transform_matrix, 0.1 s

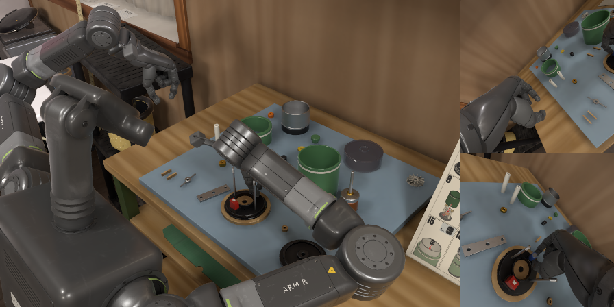R 471 -3 58, 0 0 -100, 94 35 0, 0, tips 12 38 122, 15 63 125, 6 44 73, -10 41 65, -22 39 59. L 449 292 194, 0 0 -100, -98 21 0, 11, tips 15 -28 124, 15 -65 125, 6 -44 74, -10 -40 66, -22 -39 59. Base. Camera -84 -587 745, 52 62 -59, 74 -67 -6
right matrix: -0.353 0.935 0.001 0.471 0.935 0.353 -0.004 -0.003 -0.004 0.000 -1.000 0.058; gripper: 0.000; thumb: 0.012 0.038 0.122; index: 0.015 0.063 0.125; middle: 0.006 0.044 0.073; ring: -0.010 0.041 0.065; little: -0.022 0.039 0.059
left matrix: -0.209 -0.978 -0.004 0.449 -0.978 0.209 -0.003 0.292 0.004 0.003 -1.000 0.194; gripper: 0.011; thumb: 0.015 -0.028 0.124; index: 0.015 -0.065 0.125; middle: 0.006 -0.044 0.074; ring: -0.010 -0.040 0.066; little: -0.022 -0.039 0.059
base: 0.000 0.000 0.000

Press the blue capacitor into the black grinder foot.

right matrix: -0.357 0.934 -0.001 0.469 0.934 0.357 -0.004 -0.002 -0.003 -0.002 -1.000 0.062; gripper: 0.020; thumb: 0.016 0.020 0.124; index: 0.015 0.069 0.125; middle: 0.006 0.044 0.074; little: -0.021 0.039 0.059
left matrix: -0.209 -0.978 -0.004 0.448 -0.978 0.209 -0.003 0.292 0.003 0.003 -1.000 0.194; index: 0.015 -0.066 0.125; middle: 0.006 -0.044 0.075; little: -0.021 -0.039 0.059
base: 0.000 0.000 -0.001
